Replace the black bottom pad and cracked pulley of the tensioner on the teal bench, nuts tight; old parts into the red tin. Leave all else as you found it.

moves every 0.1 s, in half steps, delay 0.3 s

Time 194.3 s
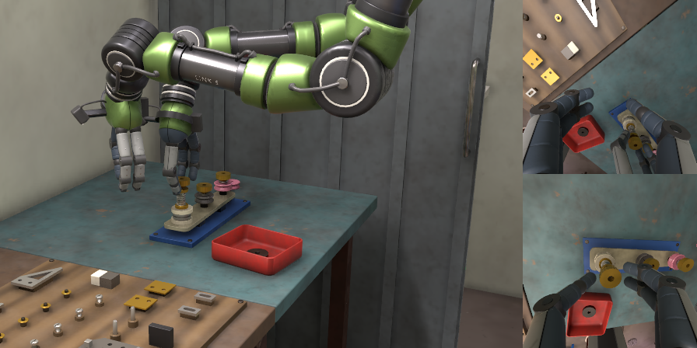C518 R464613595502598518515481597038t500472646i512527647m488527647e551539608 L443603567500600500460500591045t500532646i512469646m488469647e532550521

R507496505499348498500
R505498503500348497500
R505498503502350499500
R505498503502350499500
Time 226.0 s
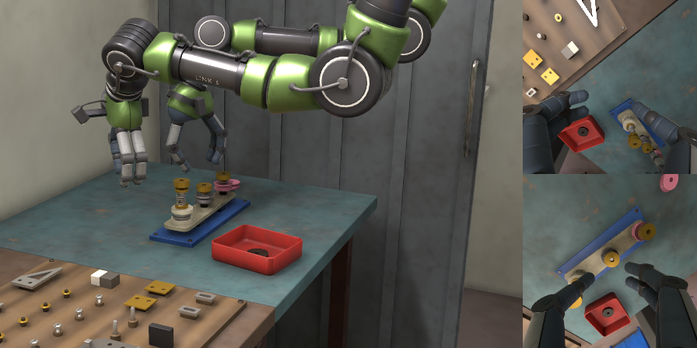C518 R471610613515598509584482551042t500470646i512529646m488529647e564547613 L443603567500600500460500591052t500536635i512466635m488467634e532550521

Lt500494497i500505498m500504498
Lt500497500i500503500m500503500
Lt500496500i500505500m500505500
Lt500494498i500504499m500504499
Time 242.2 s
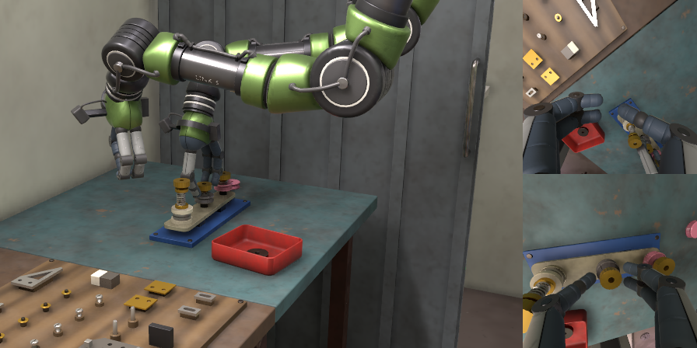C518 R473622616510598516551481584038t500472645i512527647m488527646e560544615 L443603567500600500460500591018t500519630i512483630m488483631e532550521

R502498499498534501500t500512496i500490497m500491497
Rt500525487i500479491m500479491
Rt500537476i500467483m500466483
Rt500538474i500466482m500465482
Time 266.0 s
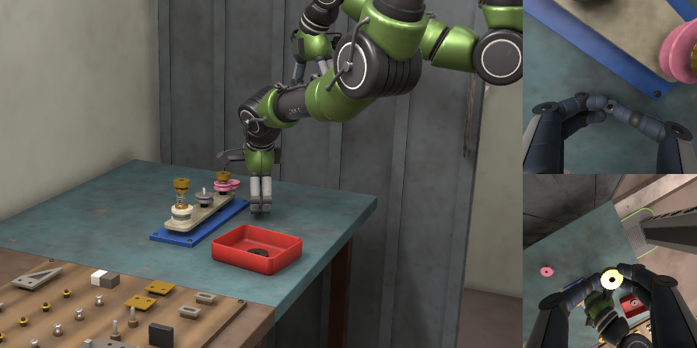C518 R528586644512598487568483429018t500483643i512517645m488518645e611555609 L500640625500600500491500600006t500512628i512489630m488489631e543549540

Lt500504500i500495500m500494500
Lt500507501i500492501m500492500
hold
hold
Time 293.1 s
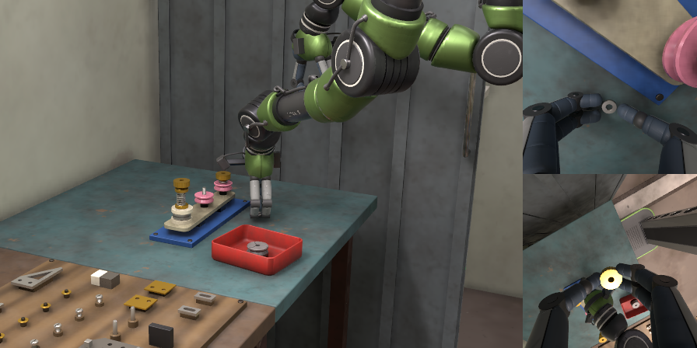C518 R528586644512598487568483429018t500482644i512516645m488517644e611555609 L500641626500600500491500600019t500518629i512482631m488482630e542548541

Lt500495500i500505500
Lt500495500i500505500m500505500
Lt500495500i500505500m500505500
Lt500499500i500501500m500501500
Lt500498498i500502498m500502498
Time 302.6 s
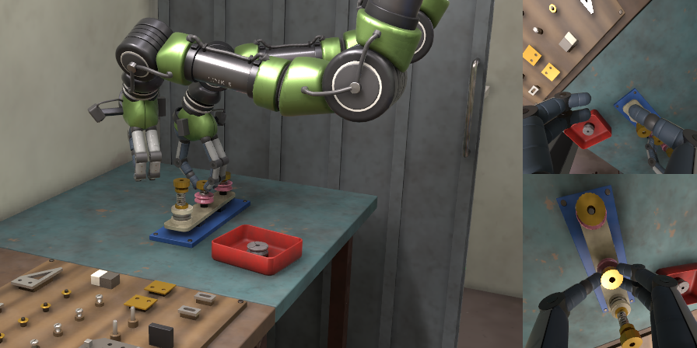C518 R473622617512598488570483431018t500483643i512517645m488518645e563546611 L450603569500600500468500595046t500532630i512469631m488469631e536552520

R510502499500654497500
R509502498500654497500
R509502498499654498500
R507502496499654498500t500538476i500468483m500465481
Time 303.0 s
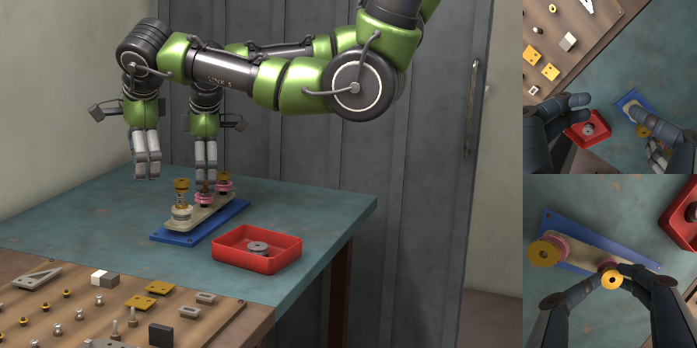C518 R473622617497598483491482402018t500483643i512517645m488518645e557542611 L450603569500600500468500595046t500532630i512469631m488469631e536552520

R507502496499652498500
R506502495499652498500
R505502496499652498500
R503502495499654498500
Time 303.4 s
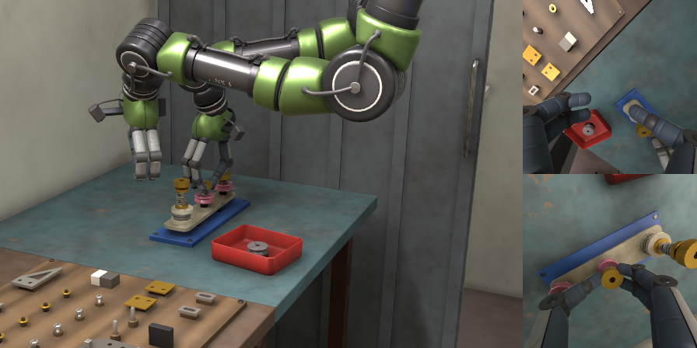C518 R474622616486598489424482437018t500483643i512517645m488518645e552540612 L450603569500600500468500595046t500532630i512469631m488469631e536552520

R502502496499654498500
R502502496498654501500
R500502497498654501500
R499502498498654501500
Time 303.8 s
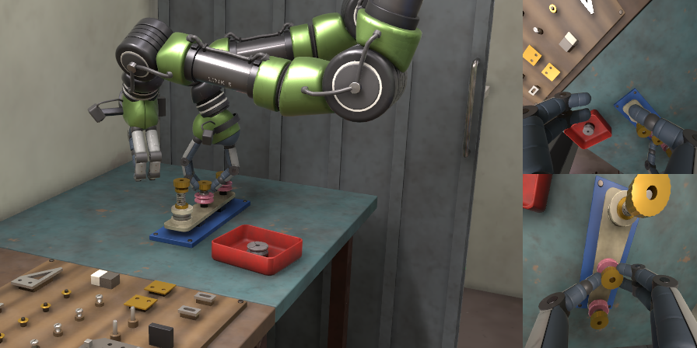C518 R474622616482598504404482519018t500483643i512517645m488518645e549538614 L450603569500600500468500595046t500532630i512469631m488469631e536552520

R500502500498654501500
R498502501498654501500
R500502503498654501500
R500502503498654501500
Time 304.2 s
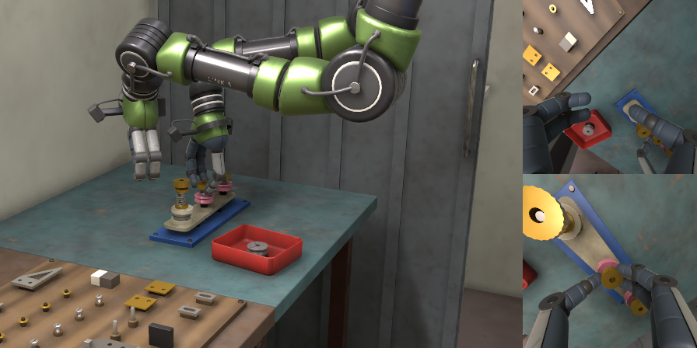C518 R473622615492598517455481587018t500483643i512517645m488518645e553540615 L450603568500600500468500595046t500532630i512469631m488469631e536552520

R501502504500654503500
R501504504500648503500t500530484i500475488m500472487
R503504503500614503500t500511496i500491497m500490497
R504502502500572503500t500499500i500501500m500501500
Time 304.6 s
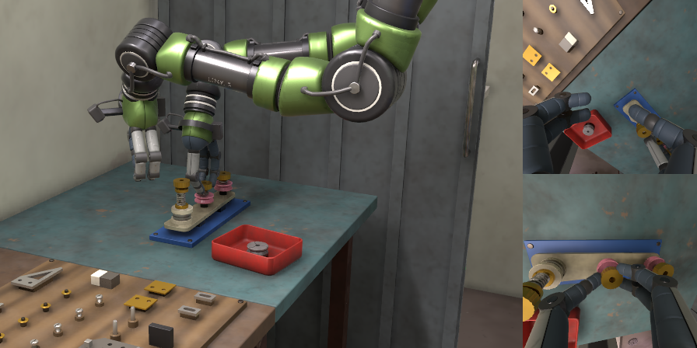C518 R472622615510598516550482585018t500483643i512517645m488518645e561545615 L450603568500600500468500595046t500532630i512469631m488469631e536552520

R504502502501536502500t500498500i500502500m500502500
Rt500497500i500503500m500503500
R503502500t500497500i500503500m500503500
Ri500503500m500503500
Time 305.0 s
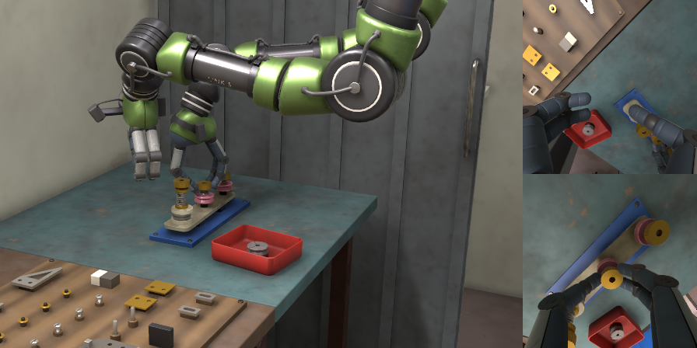C518 R472622616516598507589483542021t500481643i512519645m488519646e564546614 L450603569500600500468500595046t500532630i512469631m488469631e536552520

Rt500498500
Ri500503500m500503500
R503498497500474500500t500497501i500503500
R503494497499426498500t500497502i500503501m500503501
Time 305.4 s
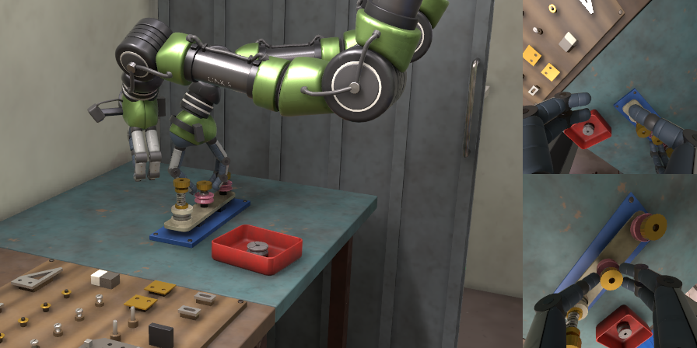C518 R473622616516598507592482536029t500477643i512522646m488523646e565547614 L450603569500600500468500595046t500532630i512469631m488469631e536552520

R502494496499382498500t500497502
R502494496498358501500t500498501i500502501
R505498496498350501500
R505496496498348501500t500499500
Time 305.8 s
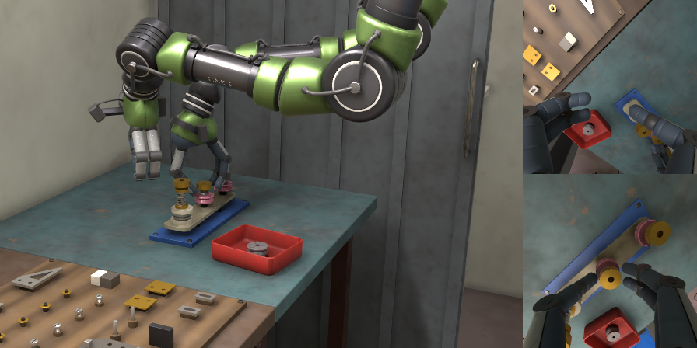C518 R473622616515598511580482557035t500474645i512525646m488526647e564546614 L450603569500600500468500595046t500532630i512469631m488469631e536552520

R507498499497348500500
R507496499499348498500
R508498501499348498500
R507498502499348498500
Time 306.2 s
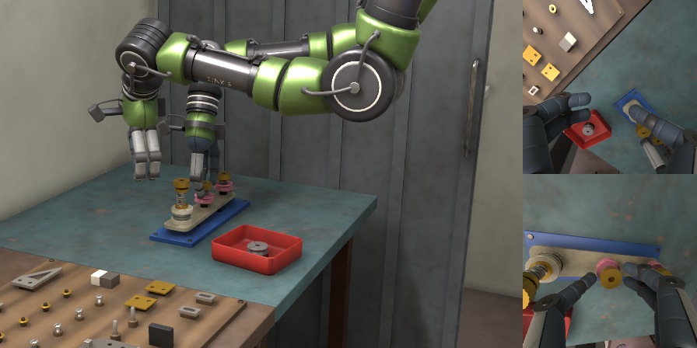C518 R473622615501598518508482598038t500472645i512527647m488527647e559544615 L450603569500600500468500595046t500532630i512469631m488469631e536552520

R507498502499350498500
R505498503499350498500
R505498503500348497500
R504498505502348499500
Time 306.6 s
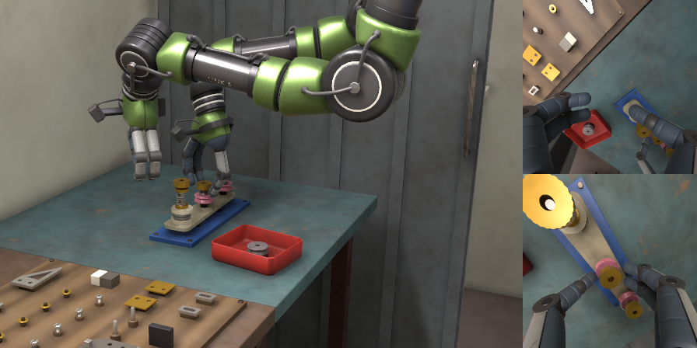C518 R473622616486598512428482567038t500472645i512527647m488527647e552540615 L450603569500600500468500595046t500532630i512469631m488469631e536552520

R503498503502348499500
R501496504500348500500
R501496504502348499500
R501498504502348499500
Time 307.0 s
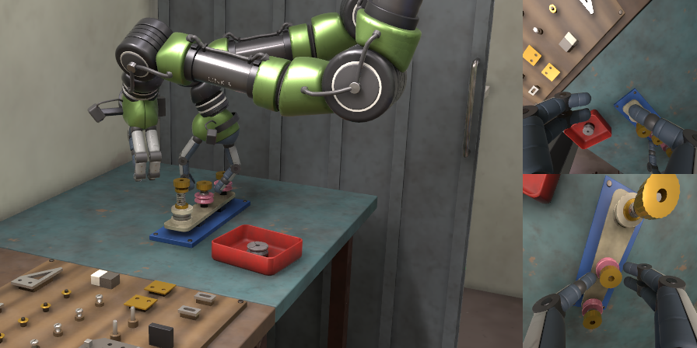C518 R473622616482598497403482486038t500472645i512527647m488527647e549538613 L450603569500600500468500595046t500532630i512469631m488469631e536552520

R500500503502348499500
R498498501502348499500
R498498501501350502500
R498498501501350502500
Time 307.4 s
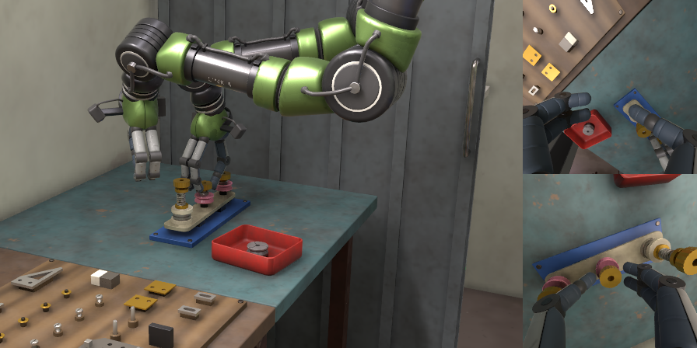C518 R473622616491598484450482415038t500472645i512527647m488527647e552540611 L450603569500600500468500595046t500532630i512469631m488469631e536552520

R500498500501348502500
R499498498501348502500
R499498498501370502500t500508500i500492500m500491500
R498498501500410503500t500505499i500496499m500496499
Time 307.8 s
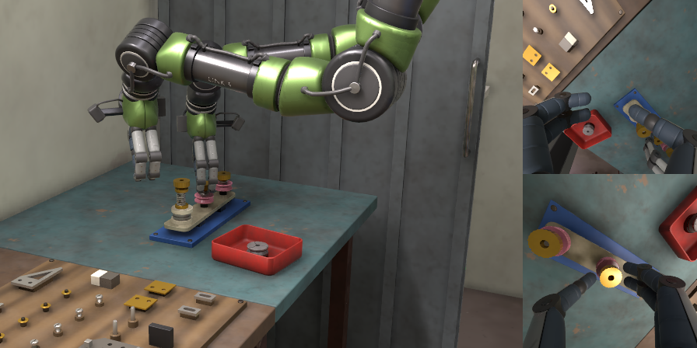C518 R473622616507598483535482408038t500472645i512527647m488527647e559544611 L450603569500600500468500595046t500532630i512469631m488469631e536552520

R500498500500450503500t500520493i500484495m500484495
R501498502500478503500t500505500i500495500m500494500
Rt500500501i500499500m500499500
R503498500500498500500t500517493i500485495m500485495
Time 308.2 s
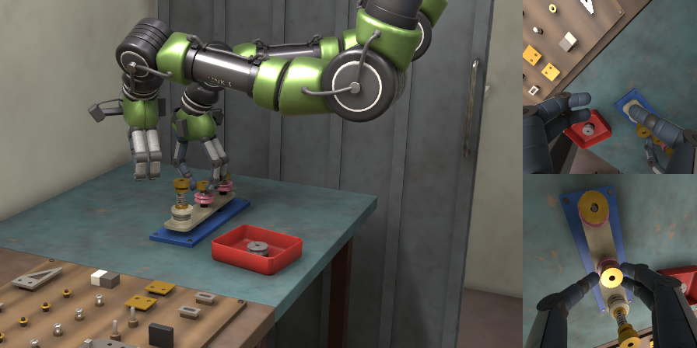C518 R472622616516598492587482455024t500480644i512521646m488520646e564546612 L450603569500600500468500595046t500532630i512469631m488469631e536552520

Rt500534480i500471486m500471486
Rt500540471i500465481m500465481
R503498500500508500500t500538473i500466482
R506498500500550500500t500538475i500464482m500464481 L503498500
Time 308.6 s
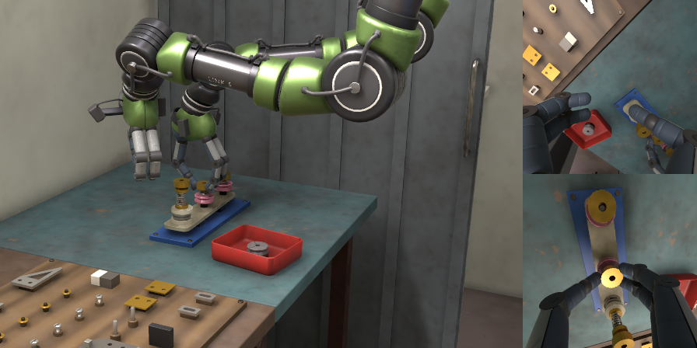C518 R472621616515599493589483458021t500482644i512520646m488519646e564547612 L450603569500600500468500595046t500532630i512469631m488469631e536552520

R507496502500598500500i500464481
R508498503500634500500t500537475
R510498502500648500500
R508498501502652499500
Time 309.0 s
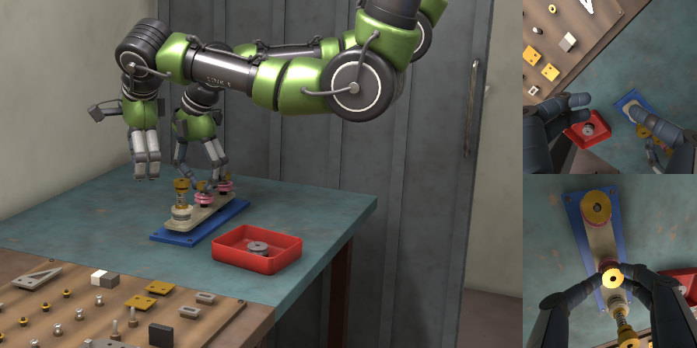C518 R472622616515598490582482445018t500484642i512519646m488519646e564546612 L449603569500600500468500595046t500532630i512469631m488469631e536552520

R510498499502652499500
R509496498502654499500
R507496496502654499500
R506496495502654499500
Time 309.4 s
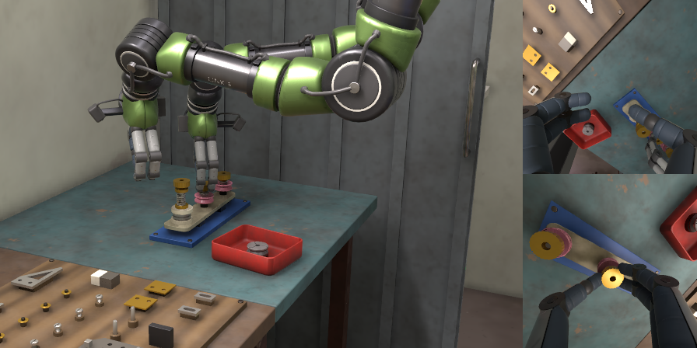C518 R473622617502598482513481403018t500483643i512519645m488518646e559544611 L450603569500600500468500595046t500532630i512469631m488469631e536552520

R505496493502652499500
R505496493500652497500
R502496493499652498500
R501496492499654498500
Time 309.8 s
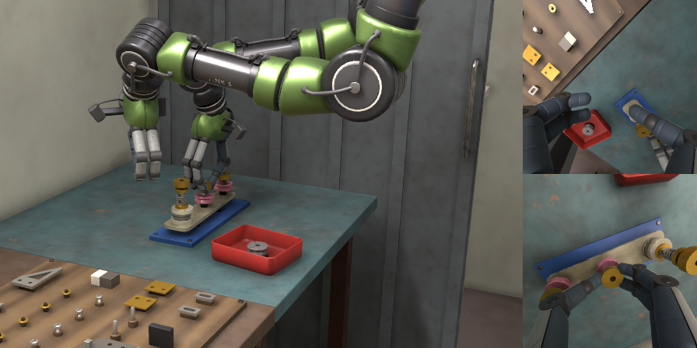C518 R474622617487598487432482429018t500483643i512519645m488518646e553540611 L450603569500600500468500595046t500532630i512469631m488469631e536552520

R499496493499654498500
R498496494499654498500
R495496494498652501500
R496496495498654501500
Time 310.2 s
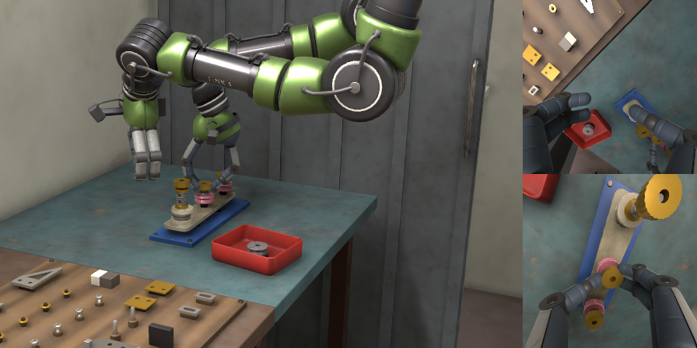C518 R474622616482598502402482509018t500483643i512519645m488518646e549538613 L450603569500600500468500595046t500532630i512469631m488469631e536552520

R495496497498654501500
R493496498498654501500
R494496500498654501500
R494496502500654503500
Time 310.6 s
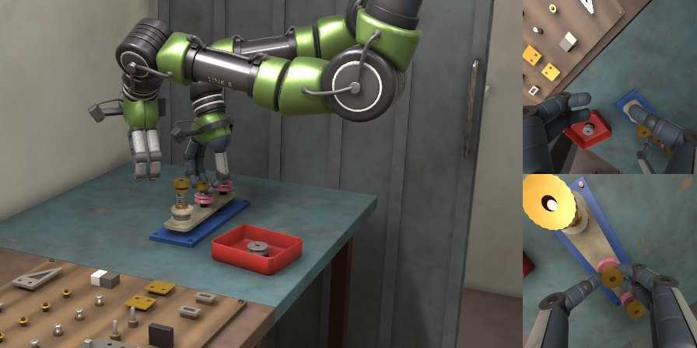C518 R474622615491598515446482582018t500483643i512519645m488518646e552539615 L450603569500600500468500595046t500532630i512469631m488469631e536552520

R495496504500654503500
R495496504500654503500
R497496505500646503500t500530483i500472487m500472486
R498496504500612503500t500511496i500490497m500490497
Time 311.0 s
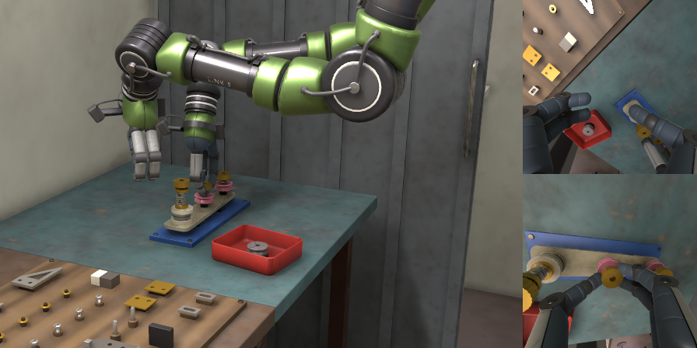C518 R473622615507598517530481594018t500483643i512519645m488518646e558543615 L449603568500600500468500595046t500532630i512469631m488469631e536552520

R500496503500572503500t500499500i500501500m500501500
R501496502500536503500t500498500i500502500m500502500
Rt500498500i500503500m500503500
Rt500497500i500504500m500503500
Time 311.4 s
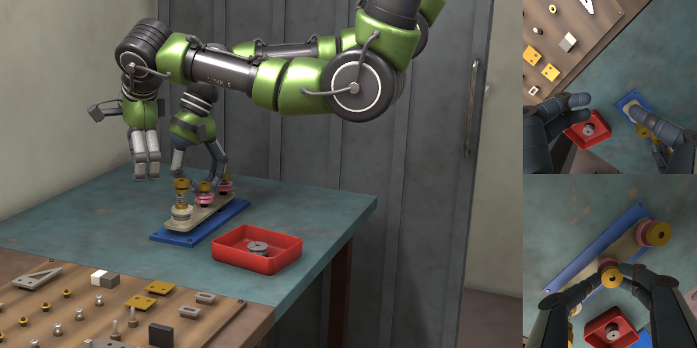C518 R472622615517598508587482546020t500482643i512519646m488519646e563546614 L450603569500600500468500595046t500532630i512469631m488469631e536552520

Rt500494501i500505500m500506500
Rt500493501
Rt500495502
R503500500500474500500
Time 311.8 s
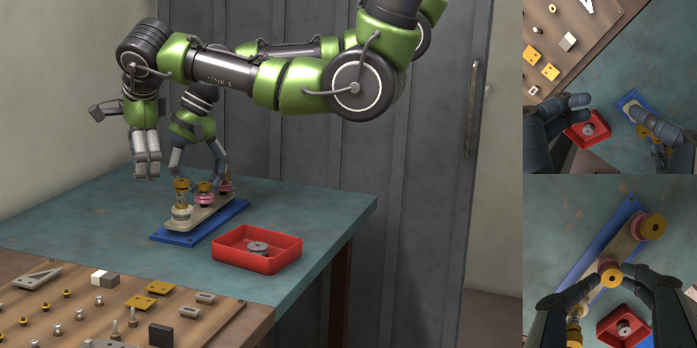C518 R472622616516598506591483536028t500478643i512523646m488523646e564546614 L450603569500600500468500595046t500532630i512469631m488469631e536552520

R504502499500426500500
R506502498500384500500
R505500496500358500500
R505498496498350501500
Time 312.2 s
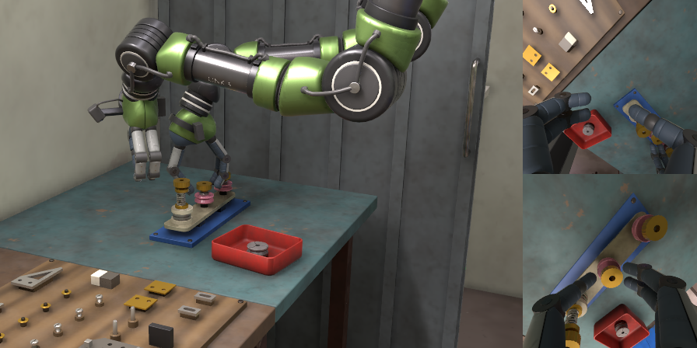C518 R472622616516598508588482543037t500472645i512526646m488527646e564546614 L450603569500600500468500595046t500532630i512469631m488469631e536552520

R505496496498348501500
R506498498498348501500
R507498499497348500500
R508498501499348498500
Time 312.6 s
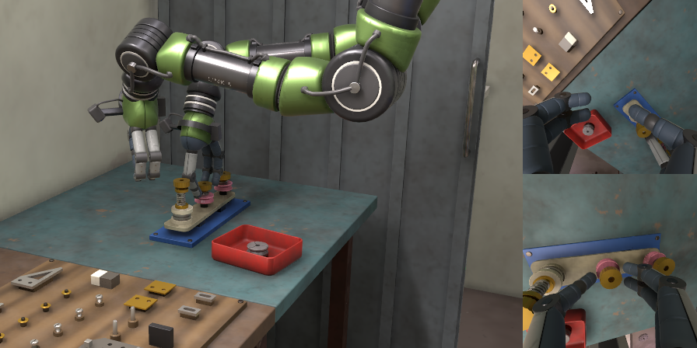C518 R473622615504598518519482596038t500472645i512526646m488527646e558544615 L450603569500600500468500595046t500532630i512469631m488469631e536552520

R507498502499350498500
R505496503499350498500
R505496503500350497500
R505496503500348497500
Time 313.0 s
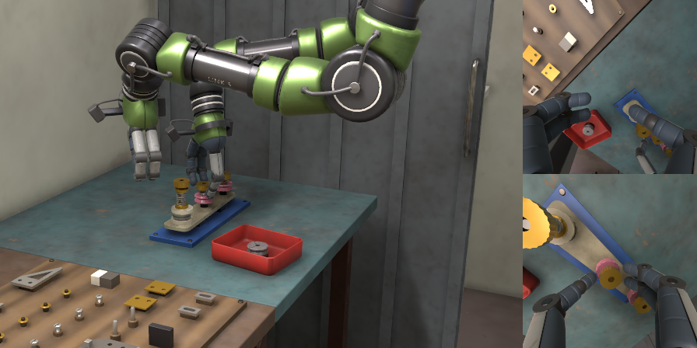C518 R473622616489598515445482581038t500472645i512526646m488527646e554541616 L450603569500600500468500595046t500532630i512469631m488469631e536552520

R505498503502348499500
R503498503500348500500
R503498503500348500500
R501498504502348499500
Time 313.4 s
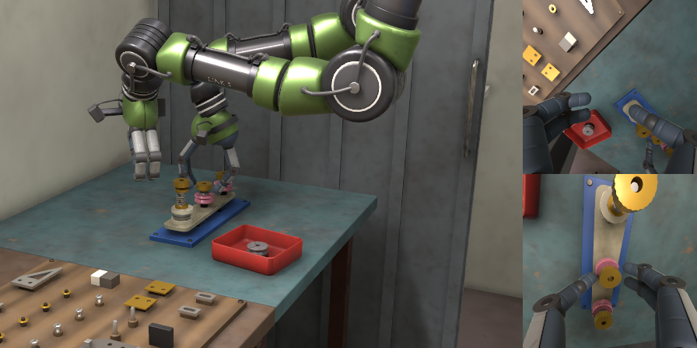C518 R473622616482598502402482508038t500472645i512526646m488527646e549538614 L450603569500600500468500595046t500532630i512469631m488469631e536552520

R501498504502348499500
R500498503502348499500
R498498504503348500500
R500498503503348500500
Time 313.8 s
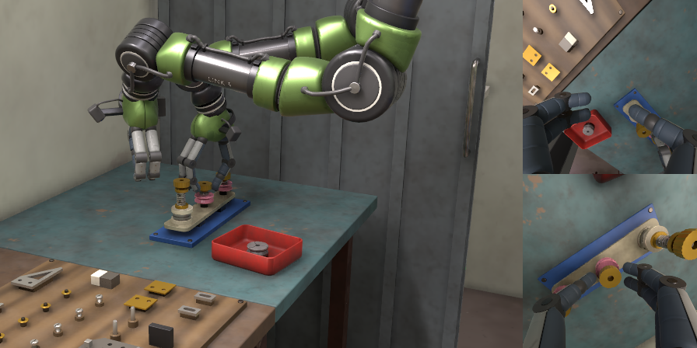C518 R473622616487598487432482429038t500472645i512526646m488527646e551539612 L450603569500600500468500595046t500532630i512469631m488469631e536552520

R498498501501350502500
R499498498501350502500
R499498498501350502500
R497498500501370502500t500508500i500493500m500492500
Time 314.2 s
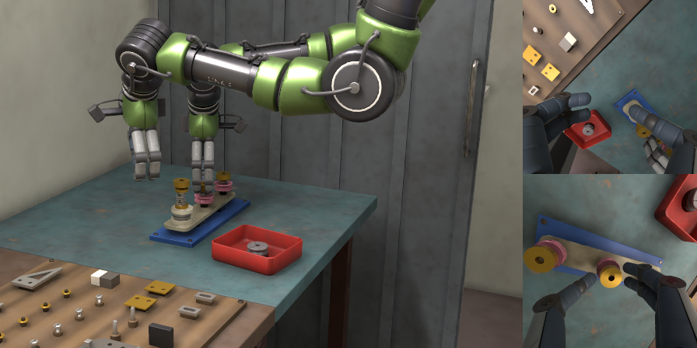C518 R473622617503598482514482403038t500472645i512526646m488527646e557543611 L450603569500600500468500595046t500532630i512469631m488469631e536552520

R498498501501408502500t500504499i500498500m500497499
R500498500501448502500t500519493i500486496m500485496
Rt500504500i500496500m500496500
Rt500498502i500501501m500501501
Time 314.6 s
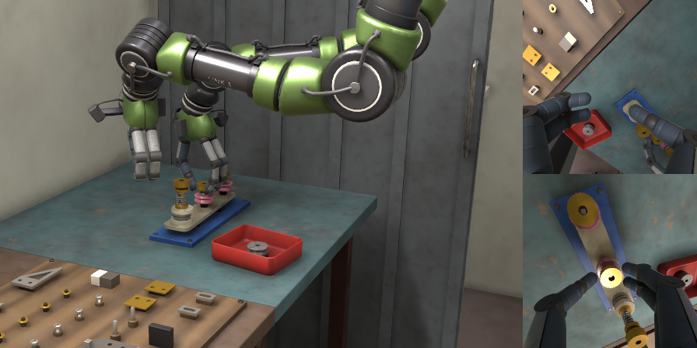C518 R472622616515598490581482444031t500476645i512524646m488524646e563546612 L450603569500600500468500595046t500532630i512469631m488469631e536552520

Rt500515494i500487496m500487496
Rt500533481i500472488m500473488
Rt500540471i500465482m500466482
R504498502498508501500t500538473
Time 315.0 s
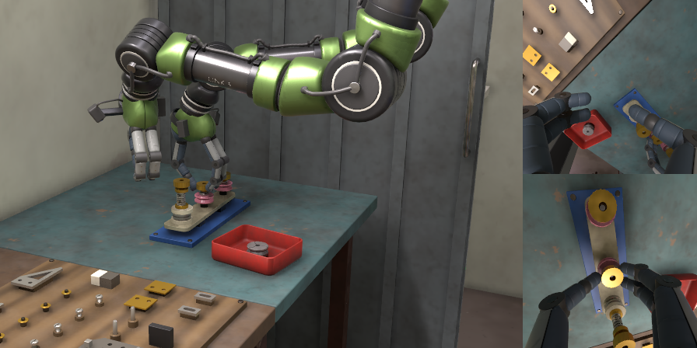C518 R472622616516598493589483457025t500480645i512522646m488521646e564546612 L450603569500600500468500595046t500532630i512469631m488469631e536552520

R507498502500550500500t500538474i500464481m500466482
R508498503500598500500t500537476
R510498505500634500500
R511498504500648500500
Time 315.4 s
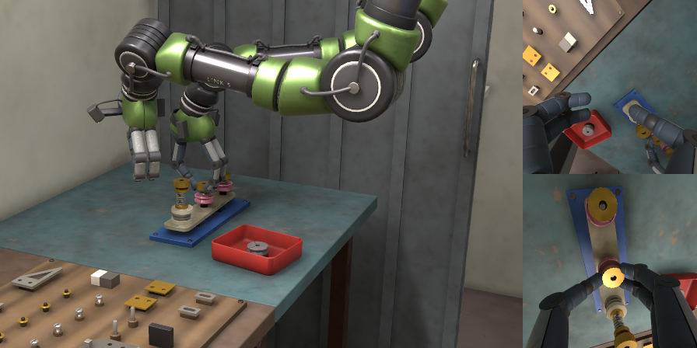C518 R472622616515598492588483455018t500484642i512520646m488519645e564546612 L449603569500600500468500595046t500532630i512469631m488469631e536552520

R511498501500652500500
R510498499502654499500
R510496497502654499500
R509496495502654499500
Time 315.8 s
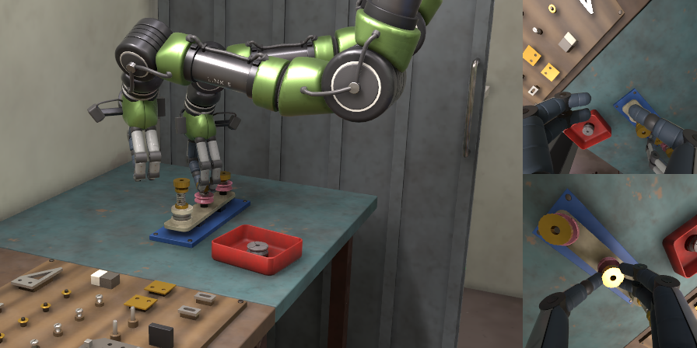C518 R472622617506598483534482408018t500484642i512520646m488518645e561545611 L449603569500600500468500595046t500532630i512469631m488469631e536552520

R508496493502654499500
R506496492500652497500
R505496490499652498500
R502496490499652498500
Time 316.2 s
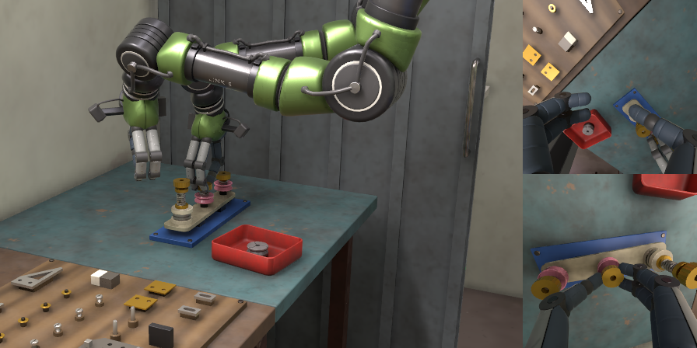C518 R473622617488598486440482422018t500484642i512520646m488518645e553540611 L450603569500600500468500595046t500532630i512469631m488469631e536552520

R501496492499654498500
R498496491499654498500
R496496493499654498500
R493496492498654501500
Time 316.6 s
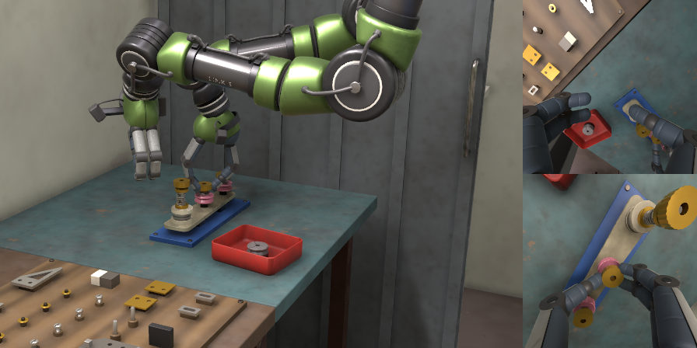C518 R474622616482598500402482498018t500484642i512520646m488518645e549538613 L450603569500600500468500595046t500532630i512469631m488469631e536552520

R492496494498654501500
R492496497498654501500
R490496498498654501500
R492496499498654501500
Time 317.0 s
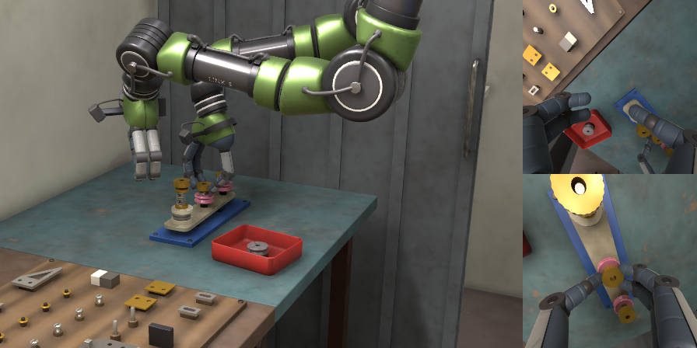C518 R474622615487598513429482568018t500484642i512520646m488518645e551539615 L450603569500600500468500595046t500532630i512469631m488469631e536552520

R491496502500654503500
R493496504500654503500
R494496505500654503500
R495496507500646503500t500529484i500471487m500474488
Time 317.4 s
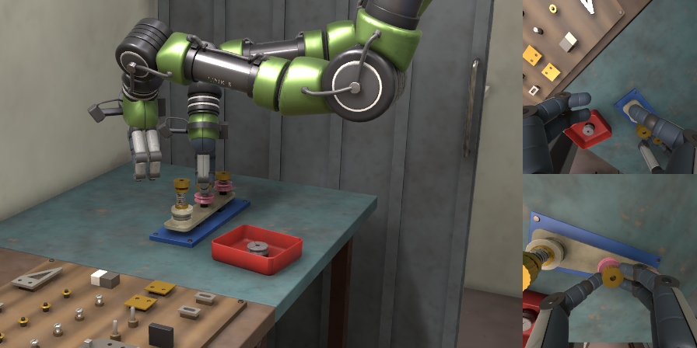C518 R473622615503598518509482598018t500484642i512520646m488518645e556542615 L450603568500600500468500595046t500532630i512469631m488469631e536552520

R498496507500612503500t500511496i500490497m500491497
R500496506500572503500t500499500i500501500m500501500
R501496504500536503500t500498500i500502500m500502500
R500498503501516502500t500498500i500503500m500503500
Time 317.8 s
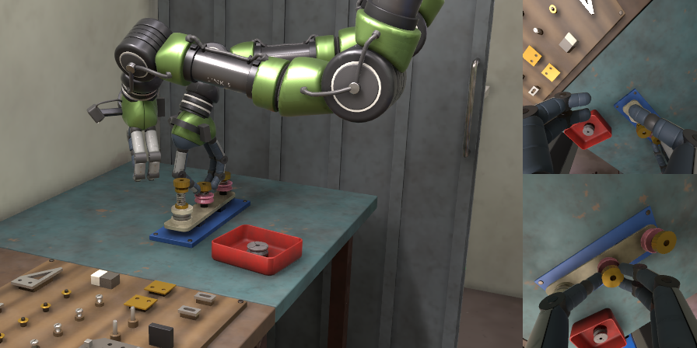C518 R472622615516598510581481556019t500483643i512520646m488518645e562546614 L449603568500600500468500595046t500532630i512469631m488469631e536552520

Rt500498500i500503500m500503500
hold
hold
hold
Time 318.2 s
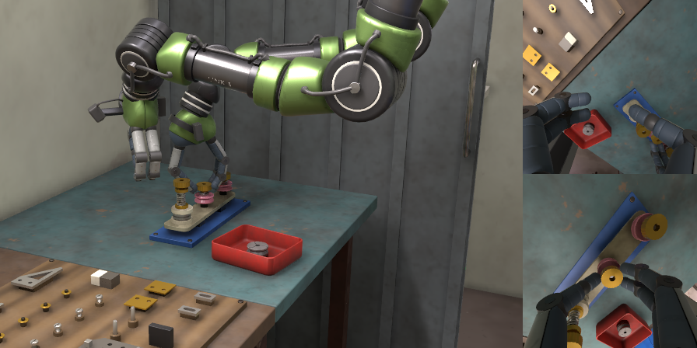C518 R472622616516598506592483536026t500479643i512523646m488522646e564546614 L450603569500600500468500595046t500532630i512469631m488469631e536552520

R506498498500450500500
R507500496500400500500
R507500496500362500500t500499500i500501500m500501500
R505500496498352501500t500499500
R506498498498348501500t500499500
